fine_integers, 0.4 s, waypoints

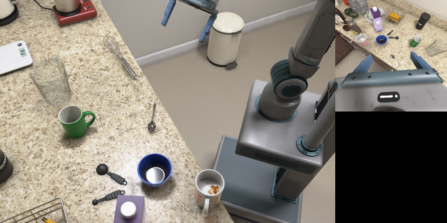R 413 180 354, 19 73 -66, 98 -14 13, 110. Camera 213 889 921, 20 -58 -79, -94 -33 0
41280,18044,35382,-18466,-16977,-9600,11000

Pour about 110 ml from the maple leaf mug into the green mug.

40696,18551,34982,-18508,-16946,-9499,11000
